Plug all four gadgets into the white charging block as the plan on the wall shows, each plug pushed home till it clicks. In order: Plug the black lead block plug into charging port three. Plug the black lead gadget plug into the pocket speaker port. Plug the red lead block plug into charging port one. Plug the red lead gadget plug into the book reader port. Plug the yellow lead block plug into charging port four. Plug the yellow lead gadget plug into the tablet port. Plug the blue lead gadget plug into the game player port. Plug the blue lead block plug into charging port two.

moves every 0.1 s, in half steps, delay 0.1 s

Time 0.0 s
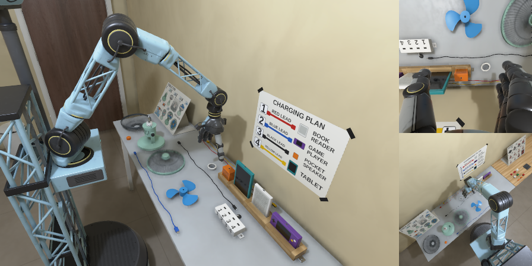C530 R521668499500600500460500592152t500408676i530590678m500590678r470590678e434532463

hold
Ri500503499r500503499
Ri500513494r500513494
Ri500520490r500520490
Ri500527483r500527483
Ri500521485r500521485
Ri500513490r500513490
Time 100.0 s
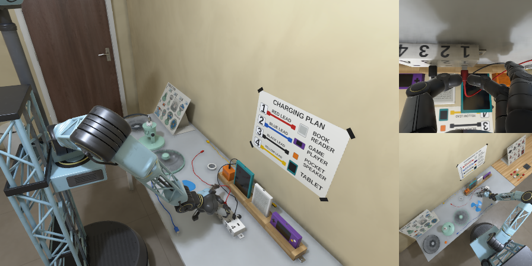C530 R534717450569558544449495586009t500481658i530594677m500513662r470594677e438579382

R500504500
R500506500
R500508500m500485491
R500510500t500511493m500482489r500500499
Rt500513492m500480487
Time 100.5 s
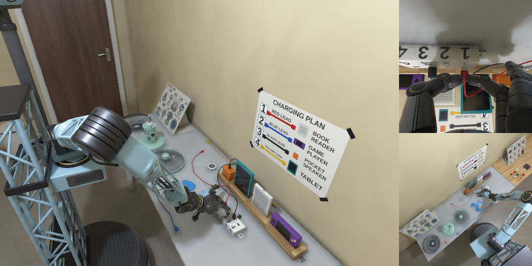C530 R534718450569557544449495586009t500481658i530594677m500514661r470594677e439580383

Rt500514491m500477485
Rt500516490m500475482r500501500
Rt500517489m500472480
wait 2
R498502498
R498498498
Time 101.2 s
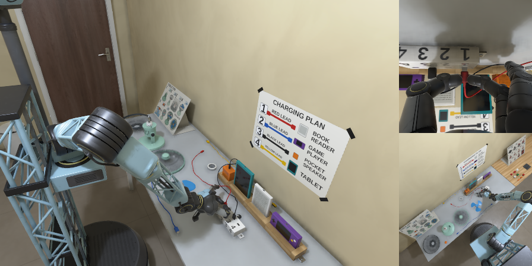C530 R534718450569557544449495586009t500481658i530594677m500514661r470595676e439580383

R500498500
R504498499t500516490m500474482r500499500
Rt500513492i500497501m500479486r500496501
R502500500t500510494i500496501m500484490r500495502
Rt500508495i500497501m500486492r500498501
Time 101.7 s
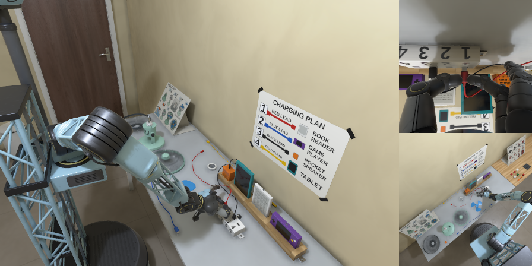C530 R535718450569558544449495586009t500481658i530592678m500513661r470591677e439580383

Ri500501500r500501500
Ri500502499r500503499
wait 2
Ri500502499
hold
R500502502
hold
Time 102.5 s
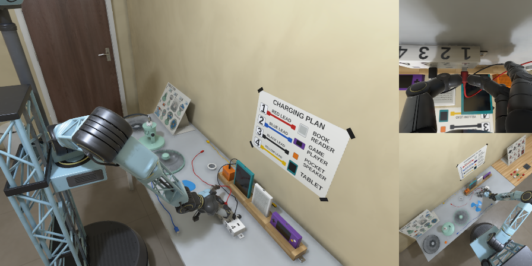C530 R535718450569558544449495586009t500481658i530594676m500513662r470593677e439580383

R500502500
R500502500
R500504500
R500506500
Rt500510494m500483489r500501499
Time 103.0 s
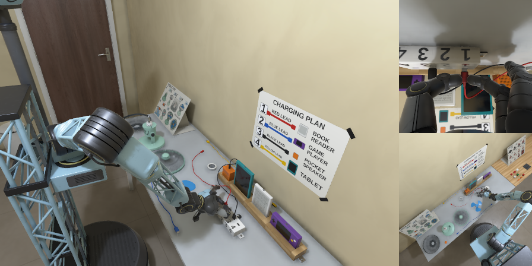C530 R535719450569557544449495586009t500481657i530594676m500514662r470593677e439580383

R500506500t500512493m500480487
Rt500513492m500478485
Rt500515491m500475483
Rt500516490m500473481
Rt500517490m500472480
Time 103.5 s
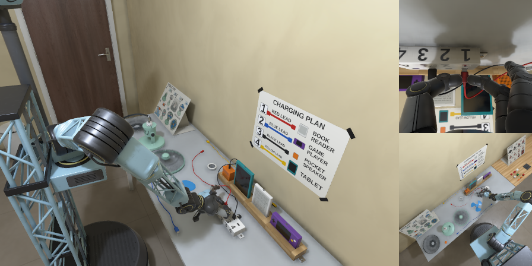C530 R535719450569557544449495586009t500481658i530594676m500514661r470594676e440581383

hold
hold
R500506500
hold
R500508500
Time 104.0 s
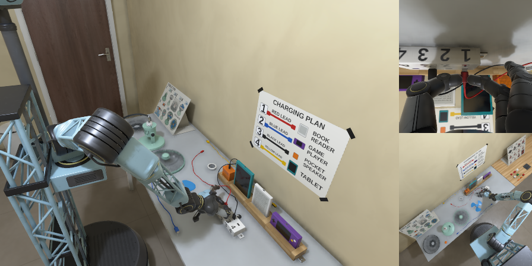C530 R535719450569557544449495586009t500481658i530594676m500514661r470594676e440581383

hold
R500510500
hold
R500512500
hold
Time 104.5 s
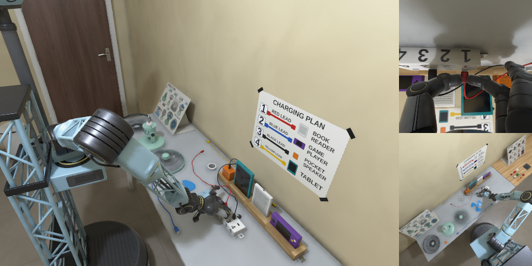C530 R535719450569557544449495586009t500481658i530594676m500514661r470594676e440581383

R500512500
hold
R500514500
hold
R500514500
R500512502
hold
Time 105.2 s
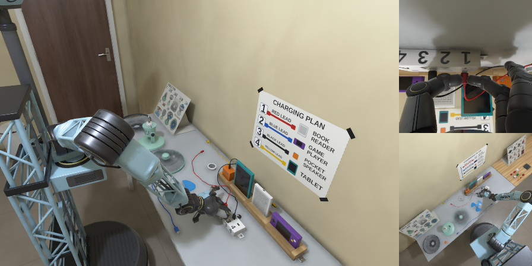C530 R535720450569557544449495586009t500481658i530594676m500514661r470594676e440582383

R502510502
R502510502
hold
hold
hold
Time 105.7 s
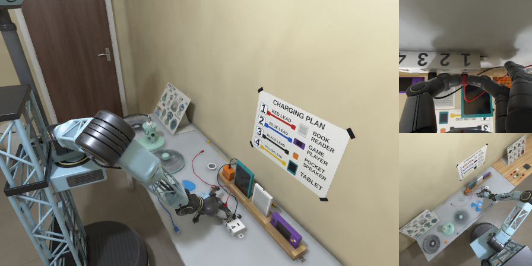C530 R535721450569557544449495586009t500481658i530594676m500513661r470594676e441582383

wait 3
Rt500509495m500485491
R500504500t500501500m500499500
R500502500t500499500m500501500
R502500502
Rt500498500m500501500
Rt500498500i500502499m500502500r500502499
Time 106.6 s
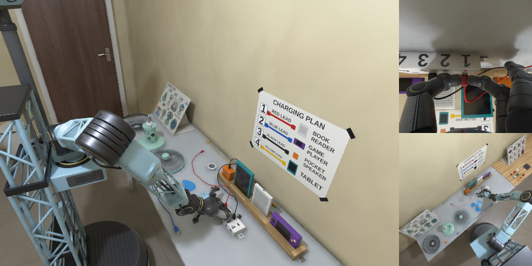C530 R535721450569558544449495586010t500481658i530594676m500514661r470594676e441582383

Rt500495500i500504498m500506500r500504498
Rt500496500i500515492m500508500r500516492
Rt500499500i500517491m500505499r500520489
Ri500516490m500501499r500516490
R498498500t500503500i500518487m500497499r500516488
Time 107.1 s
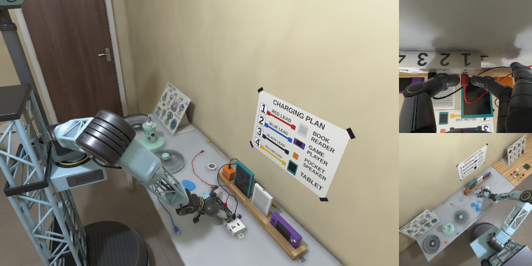C530 R535721450569558544449495586021t500477658i530610668m500521660r470612667e441582383

R500480500t500503499i500512491m500496498r500510492
R502462502t500502500i500508494m500499500r500507494e479474498
R508466507t500501499i500502498m500498499r500502498e486480501
R514482507t500504498i500497502m500494497r500496504e499490506
R514494507t500499500i500501499m500499500r500501500e505498505
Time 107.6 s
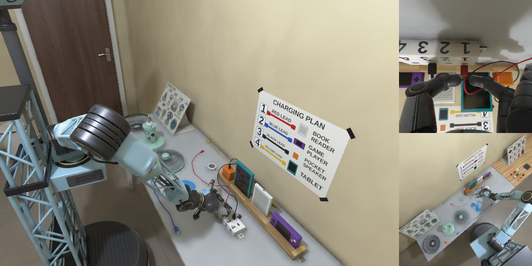C530 R536715451569558544449495586015t500480657i530623659m500518659r470624658e438578384

Rt500502499i500502499m500497499r500498502e502500502
Rt500499501i500505496m500503502r500502498
Rt500499501i500504496
Rt500501501m500501502
Rt500504501m500496501
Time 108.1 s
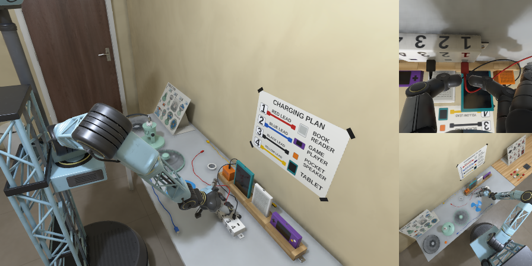C530 R537715451569558544449495586014t500480657i530624658m500517659r470622660e439578384

Rt500505500
Rt500505500m500495500
Rt500504500m500495500
Rt500503500m500495500
Rt500504500m500495500
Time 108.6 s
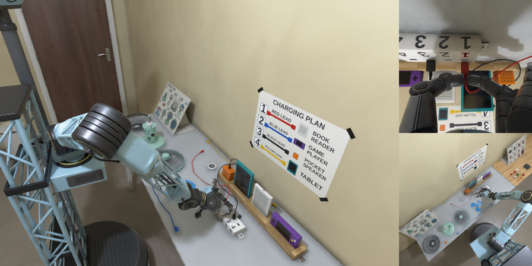C530 R537715451569558544449495586002t500486658i530625656m500511660r470622660e439578384

Rt500499500m500494500
Rt500503498i500499501m500494496
Rt500504498i500496503m500493496r500501499
Ri500495505r500499500
Ri500495504
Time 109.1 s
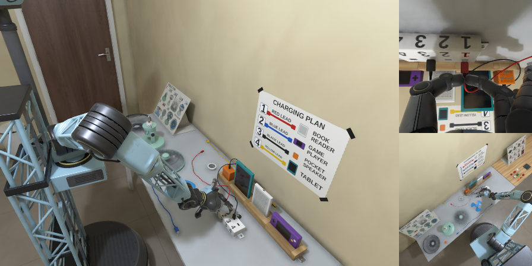C530 R537715451569558544449495586000t500486658i530622659m500509661r470621660e439578384

Rt500504498i500496503r500501499
Ri500499501
Rr500504497
R500506500
R500512500
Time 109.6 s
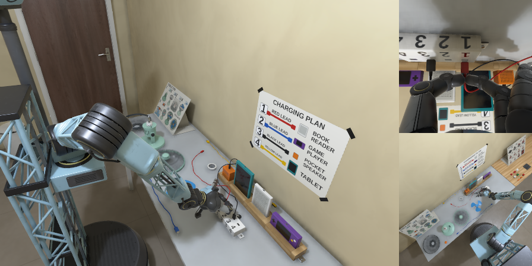C530 R537715451569558544449495586000t500486658i530619662m500509661r470618663e439578384

R500516500
R498520500
R498524500t500505498i500499501m500492496r500499501
R498522502
Rt500505498i500498501m500490496
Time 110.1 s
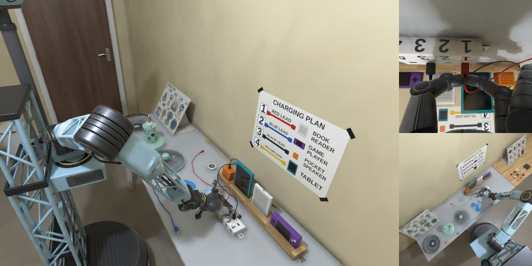C530 R537716451569557544449495586000t500487657i530620661m500509660r470620661e440579384

hold
Rt500506498i500499501m500489495r500498501
Rt500507497i500494504m500488494
hold
Rt500508497i500497502m500487494r500494504
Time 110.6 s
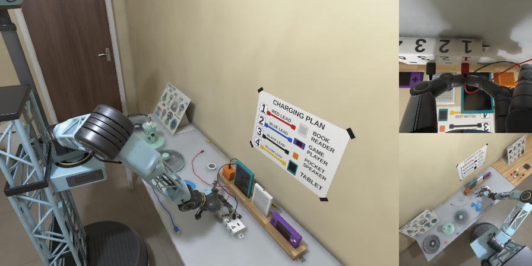C530 R537717451569557544449496586000t500487657i530614665m500509659r470617663e440579384

Ri500498501
R498514502t500503498i500502499m500493496r500498501
R498508502t500495500i500508494m500504499r500507495
R498504502t500490502i500512491m500512501r500511492
R498502500t500489503m500513502r500510492
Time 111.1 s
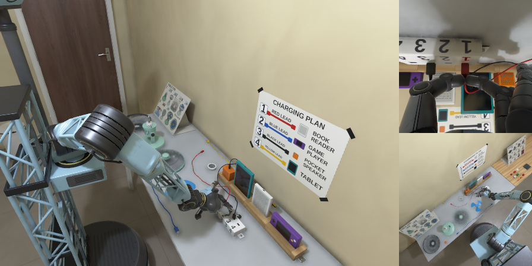C530 R537717451569558544449495586002t500485656i530617663m500511658r470617663e440579385

R500500500t500489503
R500502500t500491502m500503500
R498502498t500495501
R493500497t500501500
R491498496
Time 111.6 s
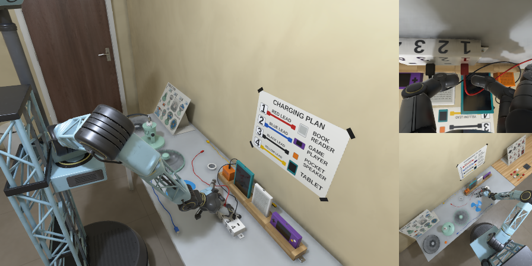C530 R537717451569558544449495586024t500474658i530624657m500522660r470624657e440579384

R491500496
hold
hold
hold
hold
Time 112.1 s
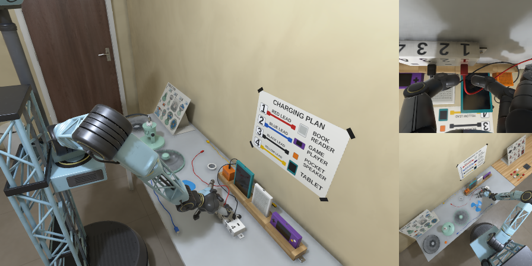C530 R535717450569558544449495586022t500476658i530624657m500522660r470625657e439579384

hold
R479488488t500498500m500502500
R454472477e453472479
R431458476500500502500e436456479
R424452490498498502500e437442493
R440458533497494505500e471436529
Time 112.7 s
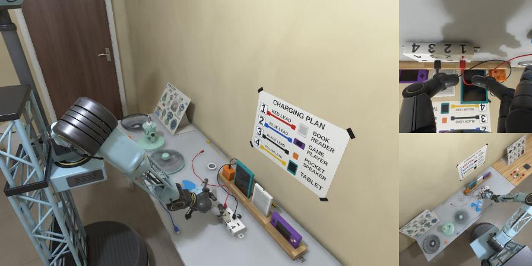C530 R522709446568559544449495586026t500474658i530624657m500523660r470625657e427569381

R461468576496492509500e511438563
R481478602494492511500e539444586
R486484609494492509500e549450594
R489490611494492509500e549460596
R491492610494492509500
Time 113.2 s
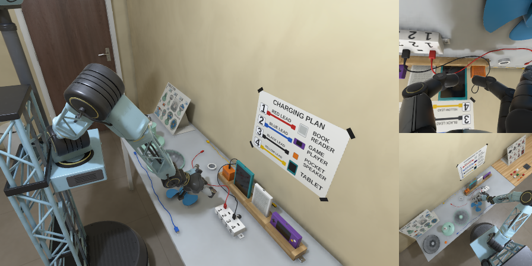C530 R515703471560566545444495583026t500474658i530624657m500523660r470625657e436555403

R492492608494492509500
R490494608494492509500
R490496608494492511500
R490498608494490511500e527482590
R490500608496490509500e527488586
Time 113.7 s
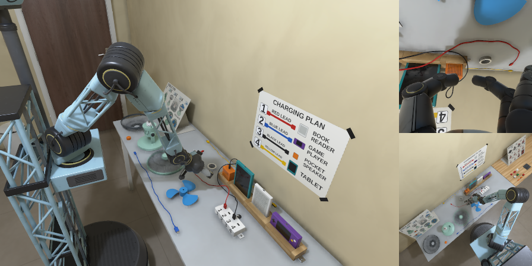C530 R513702500550573546438494578026t500474658i530624657m500523660r470625657e445547430

R492500606496492509500e523490591
R492504608494492509500e521492592
R490508608494492509500e522498592
R490514606496492509500e521504590
R489516604496492509500e523510587
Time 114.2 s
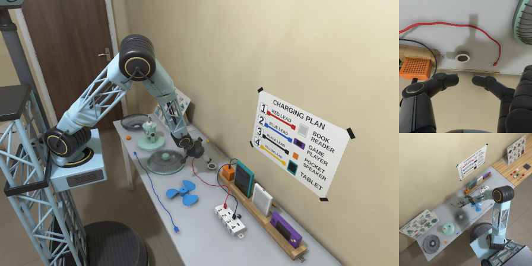C530 R510704530540579546433491574026t500474658i530624657m500523660r470625657e451547454

R491520604496492509500e523516587
R491526604496492509500e522520585
R491532600498490509500e524528583
R493532593498492509500e522530577
R494530579497494507500e518530566
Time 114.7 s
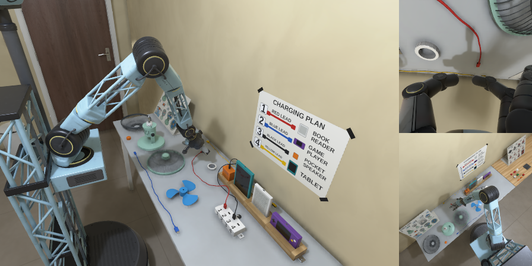C530 R508711557530583546428488569026t500474658i530624657m500523660r470625657e457553476

R493528565497494507500e516528554
R494522548
R497514533500498502500
R499506516
hold
